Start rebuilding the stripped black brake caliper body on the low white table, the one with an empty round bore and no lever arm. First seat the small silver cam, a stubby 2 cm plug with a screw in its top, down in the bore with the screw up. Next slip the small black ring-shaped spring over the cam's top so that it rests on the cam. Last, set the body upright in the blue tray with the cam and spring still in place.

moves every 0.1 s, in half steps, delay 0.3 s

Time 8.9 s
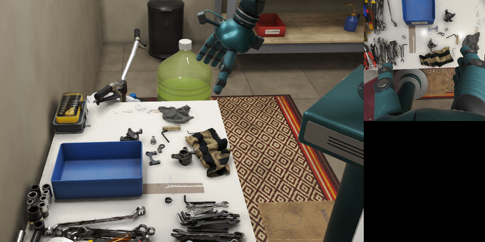C533 R525621498460592500496498600126t500424645i535574647m512574647r488574647l465574647

hold
Ri500503499l500503499
Ri500511495l500511495
Ri500517491l500517491
Ri500519489l500519489
Ri500514491l500514491
Ri500512491l500512491
Ri500509493l500509493
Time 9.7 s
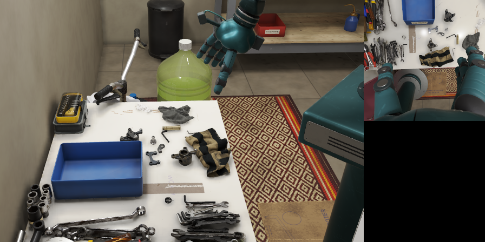C533 R525621498460592500496498600126t500424645i535588640m512574647r488574647l465588640

hold
Ri500504497l500504497
R491516507504500502500t500504500m500496500r500496500
R478538517508498504500t500507500m500493500r500493500
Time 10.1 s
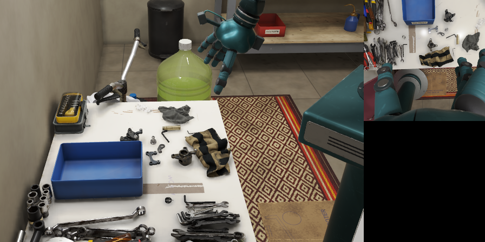C533 R525621498460592500496498600126t500424644i535601630m512574647r488574647l465601630

R465560527512496506500t500510500m500490500r500490500
R458570534515496509500t500511500m500490500r500490500
R456576535516496510500t500510499m500490499r500490499
R455578536519496511500t500508499m500489499r500489499
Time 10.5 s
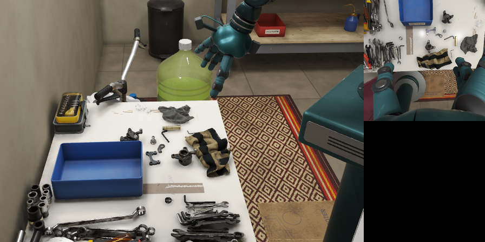C533 R521628501458591504494493600118t500430645i535603629m512567647r488567647l465603629

R455578536517498509500t500506500m500489500r500489500
R455578536517498509500t500506499m500489500r500489500
R456576538517498509500t500507499m500489498r500489498
R456576535517496509500t500508499m500488493r500488493
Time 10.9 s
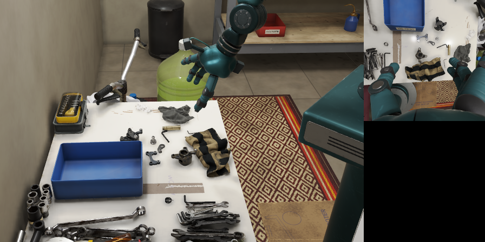C533 R511644508452587513493482598096t500439645i535603629m512553646r488553646l465603629

R456576535517496509500t500509500m500489489r500489489
R456576535517498509500t500510499m500489486r500489486
R459572535517498509500t500511496m500490490r500490490
R462564530516498508500t500511493m500490495r500490495
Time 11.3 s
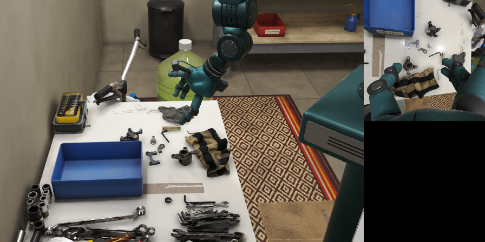C533 R502659516447582521491470595074t500446644i535603629m512538641r488538641l465603629

R473542521511498504500t500511490m500490498r500490498
R487520510t500510487m500494499r500494499
Rt500510489m500495499r500495499
Rt500509493m500497500r500497500
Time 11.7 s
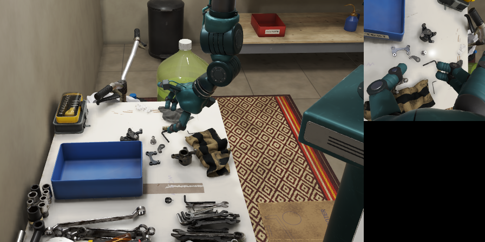C533 R494672522442577528491460591049t500459639i535603629m512526631r488526631l465603629

Rt500508497
Rt500507500
Rm500501500r500501500
R498502501499500498500t500505499i500499501m500498499r500498499l500499501
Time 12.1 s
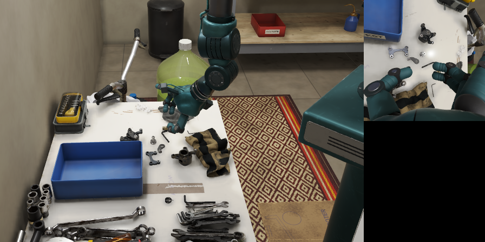C533 R494673522442576529491459591034t500470628i535603629m512522630r488522630l465603629

R491510507494502487500t500503500i500499500m500499500r500499500l500499500
R481520515489502473500t500502499m500498499r500498499
R475524517487500467500t500505498i500497503m500495498r500495498l500497503
R475526520486500466500t500501500i500501499m500500501r500500501l500501499
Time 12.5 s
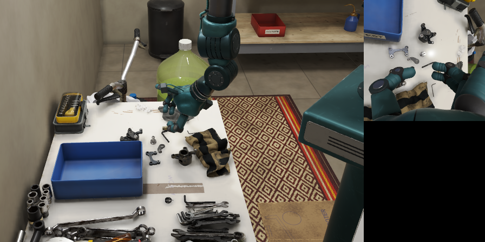C533 R494674523445579528491461592028t500475628i535602630m512521630r488521630l465602630

R476528519486502466500t500501501i500501499m500502501r500502501l500501499
R475532520487502464500
R476538519487500464500i500504496l500504496
R476544519486500466500i500504496l500504496
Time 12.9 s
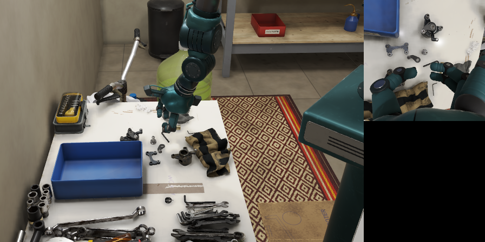C533 R489679527465592520483473595024t500477628i535600631m512519630r488519630l465600631

R476552519487502467500i500504496l500504496
R478560517488502472500i500504496l500504496
R483556511492500481500i500504496l500504496
R491548507497500490500i500504496l500504496
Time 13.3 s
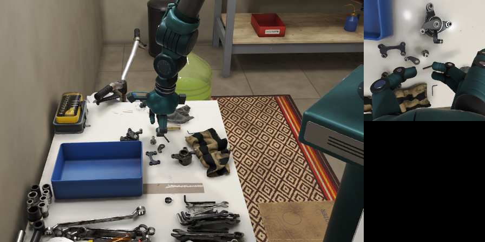C533 R484689530489599511479487597026t500477629i535599632m512521631r488521631l465599632

R497534502
R500524500
hold
R500504500i500504496l500504496
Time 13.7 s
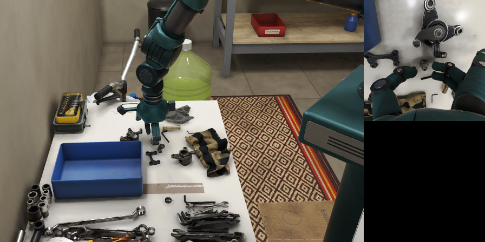C533 R482699532499600507479493597026t500477629i535598633m512521631r488521631l465598633

hold
hold
hold
R500502500t500504500m500496500r500496500
R498504501t500505500m500495500r500495500
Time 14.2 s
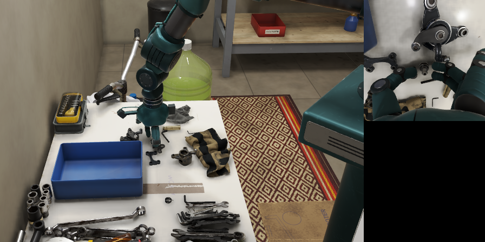C533 R482700532498600507479492597026t500477629i535598633m512521631r488521631l465598633

Rm500495500r500495500
Rt500504500m500495500r500495500
R500500500t500503500m500495500r500495500
Rt500503500m500495500r500495500
Rt500504499m500495500r500495500
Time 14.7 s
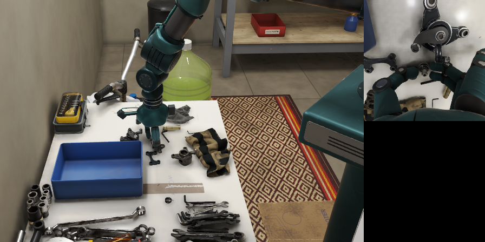C533 R482701532498600507479492597017t500481629i535598633m512516631r488516631l465598633

Rt500504499m500495500r500495500
Rt500505499m500495500r500495500
Rt500500499m500495500r500500499
Rt500502498i500504496m500499498r500498498l500504496
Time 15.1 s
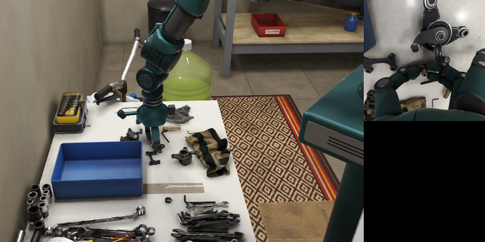C533 R482701532498600507479492597009t500483629i535598633m512510631r488511631l465598633

Rt500504497i500501499m500498497r500497497l500501499
Rt500504498i500498501m500498498r500497499l500498501
Ri500497502r500497500l500497502
Ri500497502r500498500l500497502
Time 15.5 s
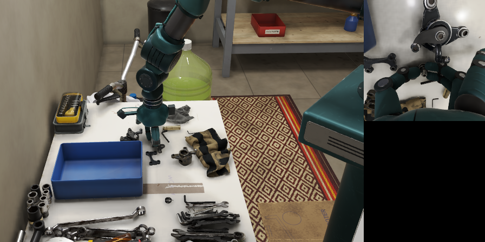C533 R482701532498600507479492597006t500484628i535598634m512508630r488510630l465598634

R500492500t500502499m500499500
R500480500t500501500
R505458496499498498500t500501500i500505497l500505497
R513436487499494498500t500501500r500499500
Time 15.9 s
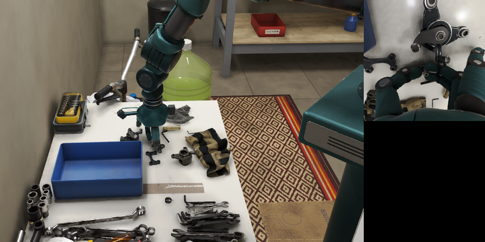C533 R482700532498600507479492597002t500486627i535590640m512507629r488507630l465590640

R524426476498490501500t500502500m500499500
R542432456500484500500t500503501i500511491m500499501r500498501l500511491
R558450441500480500500t500505501m500498501r500498501
R566472432499476498500m500498501r500498501
